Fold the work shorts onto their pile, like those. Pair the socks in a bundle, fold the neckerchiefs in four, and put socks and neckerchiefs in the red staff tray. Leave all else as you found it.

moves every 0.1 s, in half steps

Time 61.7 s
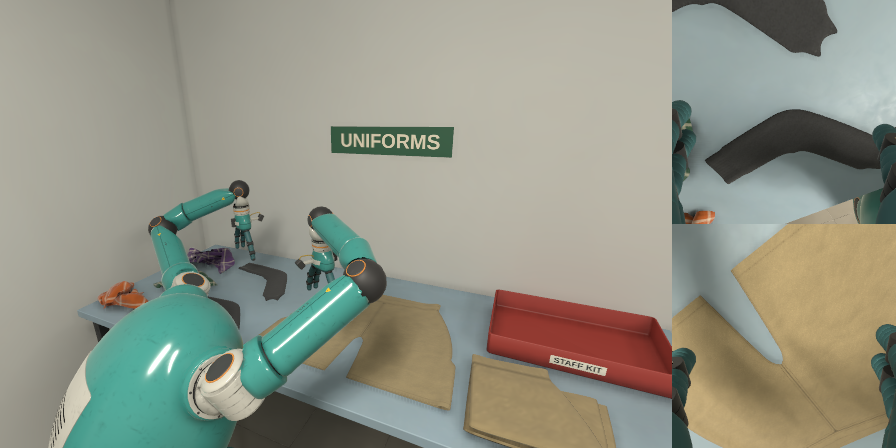C518 R487638495500600500447500585126t500425646i512574647m488574647e512591426 L410634578500600500554500416126t500575645i512426647m488426647e344605561

Le508520514
Le506516511
Le506514511
R496500500t500506500i500494500m500494500 L506500502t500493500i500507500m500507500
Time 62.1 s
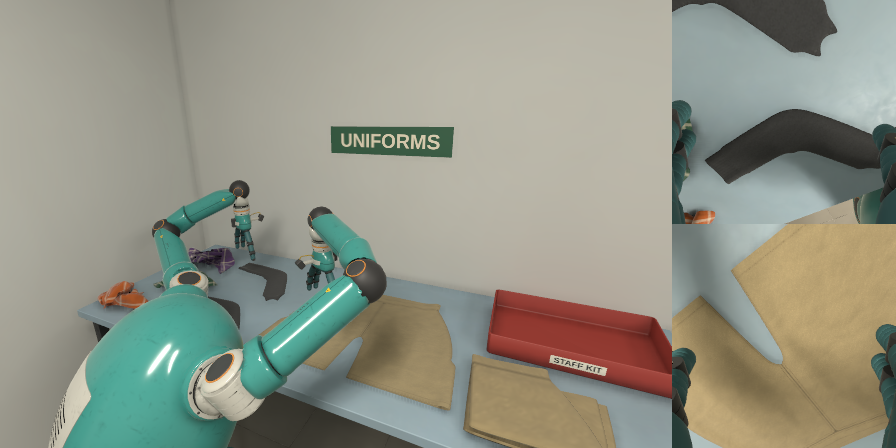C518 R487638495500600500447500585126t500425646i512574647m488574647e512591426 L410634578500600500554500416126t500575645i512426647m488426647e345609563

R486502503500496500500t500512500i500488500m500488500 L522502509500496500500t500488500i500512500m500512500
R473504509500492500500 L545508516500492500500t500488500i500512500m500512500
R461506512500490500500t500510499i500490499m500490499 L567512522500490500500t500490500i500511500m500511500
R452510513500488500500t500507500i500489500m500489500 L580516525500488500500t500493500i500511500m500511500
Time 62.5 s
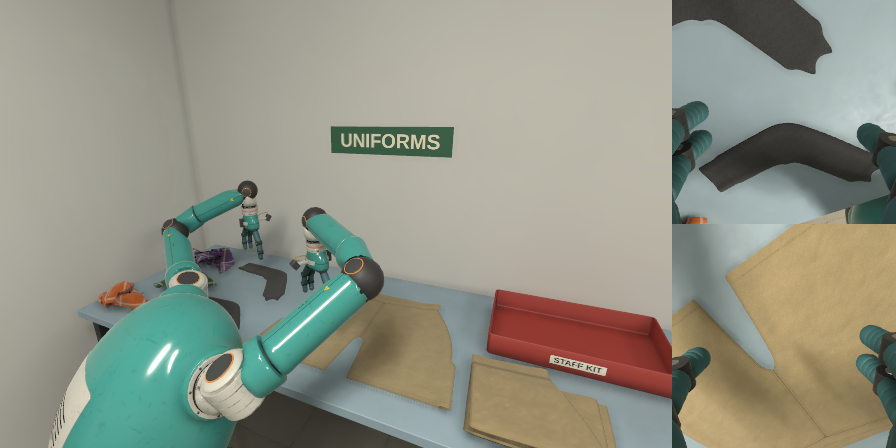C518 R483639496500600500443500582109t500436646i512562647m488562647e511591429 L417635581500600500557500418108t500563646i512438647m488438647e353610568

R449512514500486500500t500506500i500489500m500489500 L585518525500488500500t500495500i500511500m500511500
R450514513500486500500t500505500i500488500m500488500 L586520523501488498500t500495500i500511500m500511500
R450516513500486500500t500506500i500489500m500489500 L586522521501486498500t500494500i500511500m500511500
R452518513502488501500t500507500i500488500m500488500 L586524517502486501500t500493500i500511500m500511500e577508517
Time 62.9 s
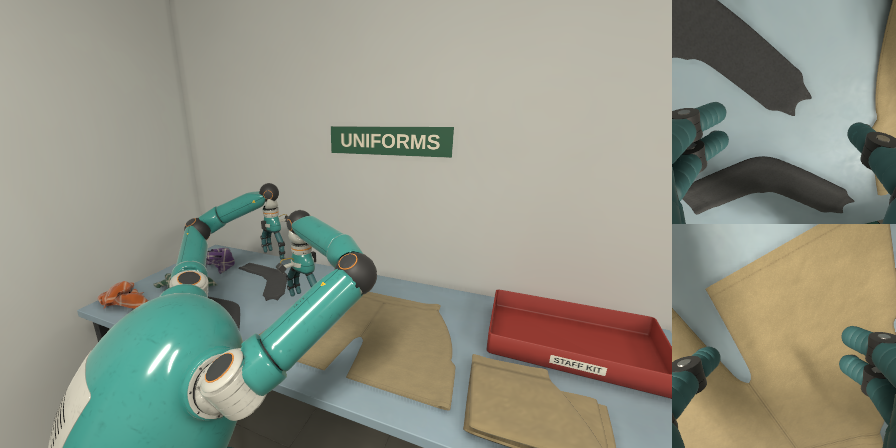C518 R470642499500600500434501575086t500445646i512548647m488548647e508591435 L438640586500600500565500424086t500555646i512452647m488452647e371612575

R453520511502488501500t500508500i500488500m500488500 L587526515502486501500t500492500i500511500m500511500
R453522510500486500500t500509500i500488500m500488500e481500527 L587524515501486498500t500491500i500512500m500512500
R453522511500486500500t500509500i500488500m500488500 L585528512501486498500t500491500i500511500m500511500
R454524512500486500500t500509500i500495500m500495500 L584528510501486498500t500491500i500505500m500505500
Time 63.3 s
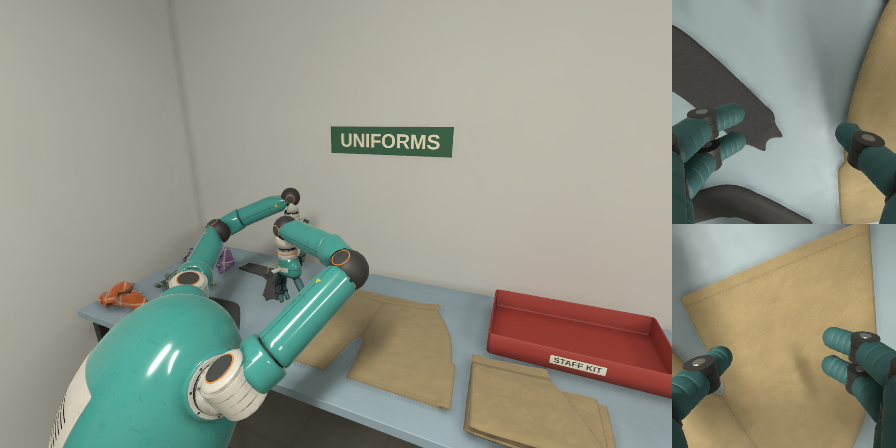C518 R460647502500600500427500569063t500454646i512534647m488534647e504592441 L456646590500600500573500432063t500546646i512465647m488465647e388615577

R455526510499486502500t500509500i500495500m500495500 L585530508501486498500t500491500i500504500m500504500
R453526510499486502500t500511500i500496500m500496500 L586530506500486500500t500489500
R456528508502486501500t500511500 L585532503500488500500t500495499i500507499m500507499
R456530508502486501500t500506499i500493499m500493499 L584534501501488498500i500501500m500501500
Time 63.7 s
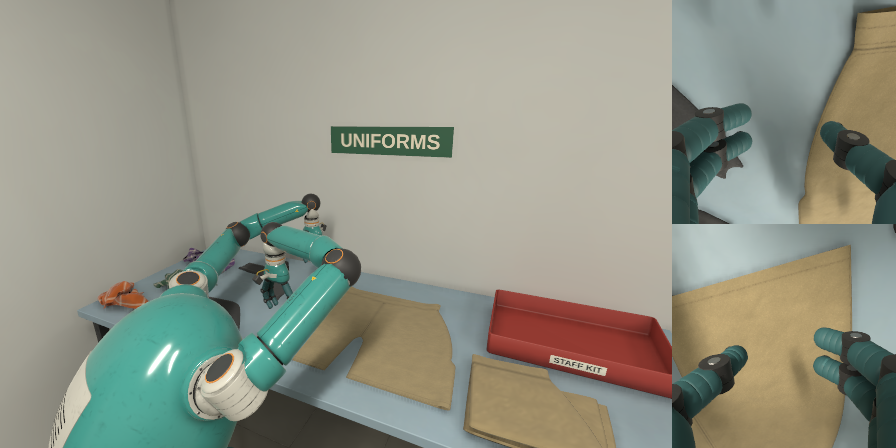C518 R450652504500600500420500560046t500466646i512529647m488529647e500594448 L475652591499600499580500440048t500535646i512469647m488469647e406618575

R458534507500486500500t500502500i500499500m500499500 L582536498501486498500t500494499i500504499m500504499
R458538507500488500500t500502500e478510528 L581538495503486499500t500497500i500498500m500498500
R461542506500488500500t500502500 L582540494503488499500
R464540505500488500500 L576540491500488500500
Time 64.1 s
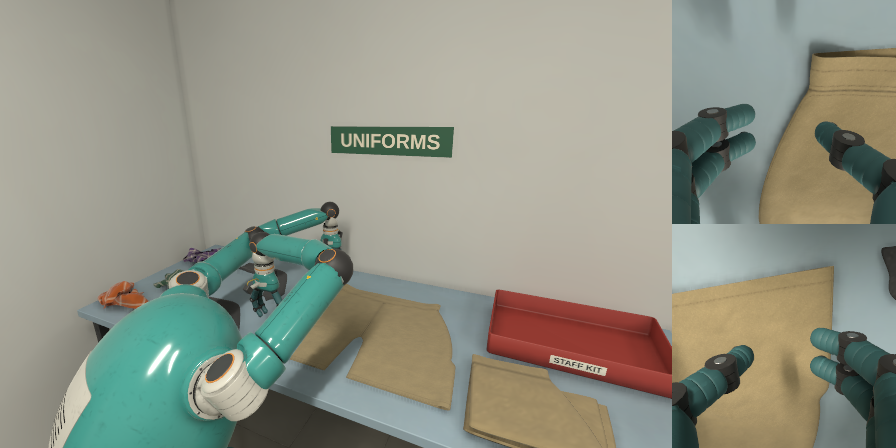C518 R441660505500600500415500552041t500470646i512527647m488527647e495597454 L493661590500600500585500448043t500532645i512471646m488471646e424621569

R468538505500490500500 L568538490500490500500
R475532503502490501500 L557532492501492498500
R480526501 L543522495501494498500
R488516502500496500500 L527514496501496498500
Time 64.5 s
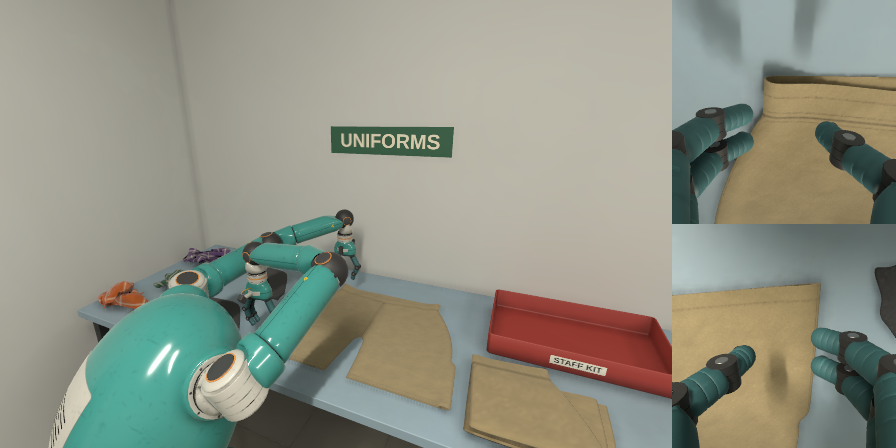C518 R436667506500600500411500547040t500470645i512528647m488528647e493601458 L504667589500600499588500453045t500532645i512470646m488470646e438623560

L512508498
R497502501 L502502501502498501500
hold
hold
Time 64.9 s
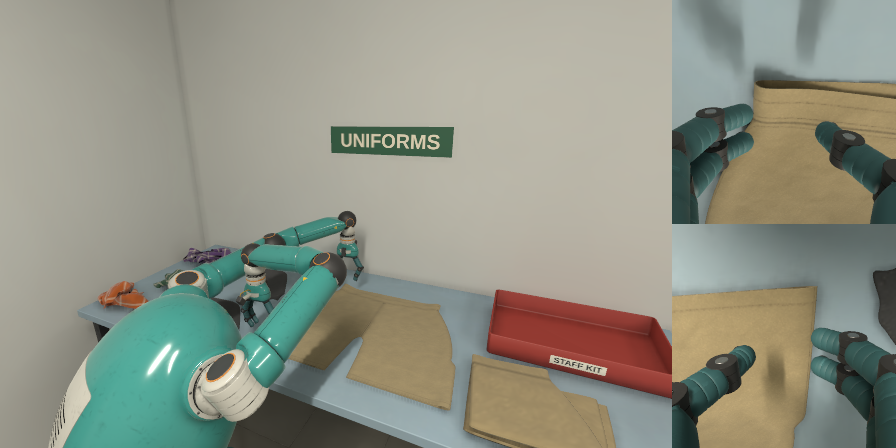C518 R435669506500600500411500545040t500470645i512528647m488528647e492601459 L507668588500600500589500455045t500532645i512470646m488470646e440623558

R500508500 L497508501
R498516499 L497518503
R496528499 L495528502
R496534500e500512506 L495532502
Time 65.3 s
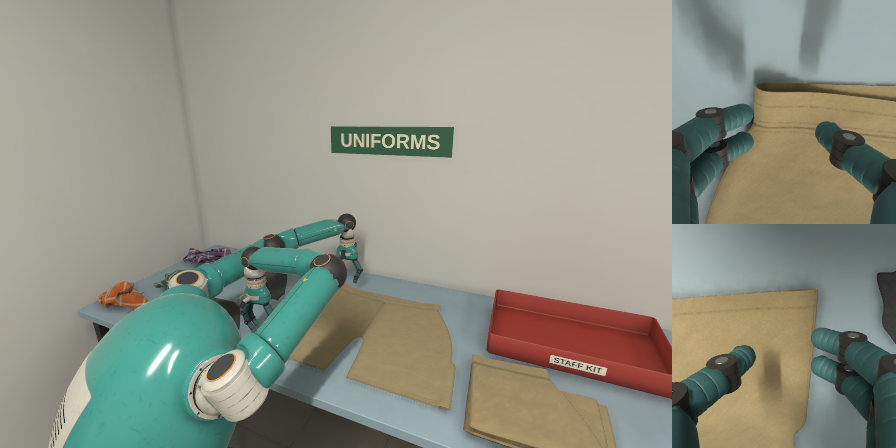C518 R434672506500600500411500545040t500470645i512528647m488528647e492603460 L506672588500600500589500455045t500532645i512470646m488470646e438625560

R496534500e498508506 L495532502
R496530500 L495528502
R498522499 L497520501
R498514499 L497514501
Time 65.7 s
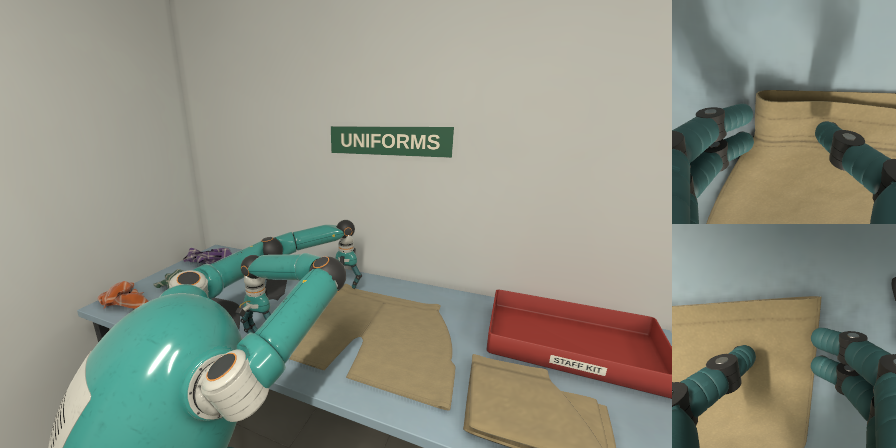C518 R433678506500600500411500546040t500470645i512528647m488528647e492605461 L505678589500600500589500455045t500532645i512470646m488470646e436628562

R498508499 L500508500
hold
L500500500
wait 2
R502502501 L500502500
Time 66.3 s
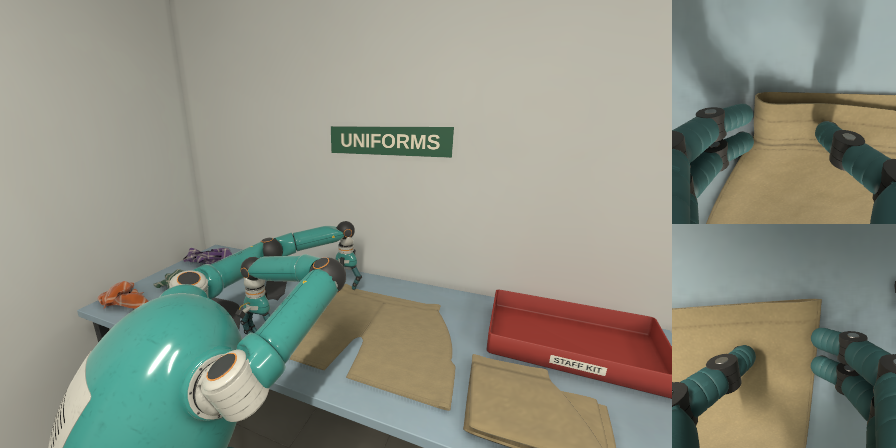C518 R433679506500600500411500546040t500470645i512528647m488528647e492606462 L505679589500600500589500455045t500532645i512470646m488470646e436629562

R502504501 L500506500
R500506500 L500508500
R500506500 L499508502
R500506500 L499506502
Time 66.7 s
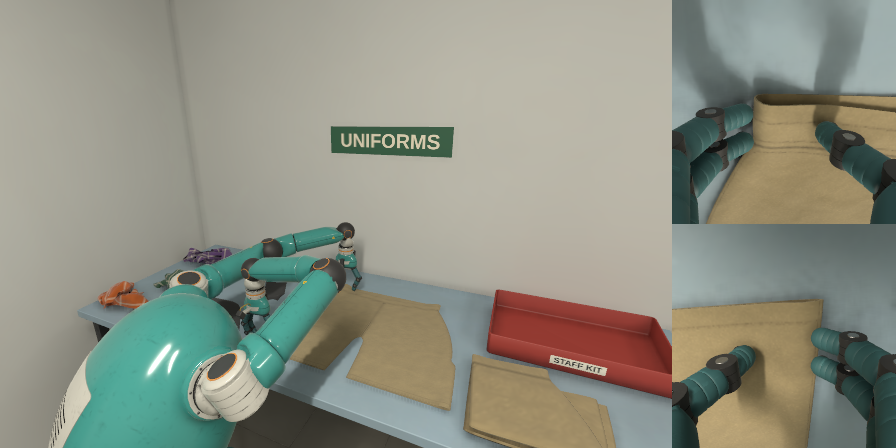C518 R433680506500600500411500546040t500470645i512528647m488528647e492606462 L505680589500600500589500455045t500532645i512470646m488470646e436630562

R500506500 L500506500
R500506500 L500506500
R500506500 L500508500
R500506500 L500508500
